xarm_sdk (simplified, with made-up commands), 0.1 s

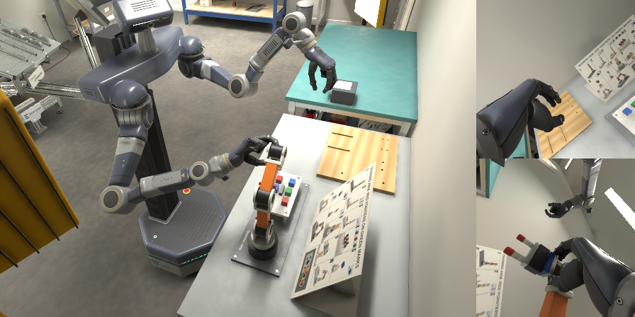R 591 -213 329, 100 2 3, -3 85 53, 32, tips 12 26 124, 24 75 125, 7 71 124, -10 43 56, -22 42 51. L 661 97 408, 9 -8 -99, -97 21 -11, 23, tips 15 -28 125, 24 -66 126, 7 -66 126, -10 -40 66, -21 -39 59. Base. Camera 776 -921 972, -30 68 -67, 93 37 -3
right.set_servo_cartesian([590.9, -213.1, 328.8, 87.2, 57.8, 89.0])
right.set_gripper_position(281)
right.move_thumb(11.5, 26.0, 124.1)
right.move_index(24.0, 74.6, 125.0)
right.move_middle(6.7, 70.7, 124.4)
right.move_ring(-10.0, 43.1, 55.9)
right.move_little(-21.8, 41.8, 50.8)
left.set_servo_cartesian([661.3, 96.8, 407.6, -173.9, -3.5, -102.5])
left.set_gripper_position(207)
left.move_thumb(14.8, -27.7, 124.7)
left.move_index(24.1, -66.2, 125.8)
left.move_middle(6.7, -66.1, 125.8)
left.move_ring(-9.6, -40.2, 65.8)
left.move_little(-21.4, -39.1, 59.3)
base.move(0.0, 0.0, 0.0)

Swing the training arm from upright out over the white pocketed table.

right.set_servo_cartesian([591.7, -197.2, 320.8, 87.2, 62.5, 89.2])
right.set_gripper_position(148)
right.move_thumb(14.6, 63.4, 108.6)
right.move_index(22.8, 57.1, 121.0)
right.move_middle(6.0, 54.9, 119.2)
right.move_ring(-10.1, 43.2, 55.7)
right.move_little(-21.7, 41.8, 50.5)
left.set_servo_cartesian([661.5, 97.4, 407.4, -173.9, -3.5, -102.5])
left.set_gripper_position(209)
left.move_thumb(14.6, -27.8, 124.7)
left.move_index(24.2, -66.0, 125.9)
left.move_middle(6.7, -66.2, 125.8)
left.move_ring(-9.6, -40.2, 65.5)
left.move_little(-20.9, -39.2, 58.8)
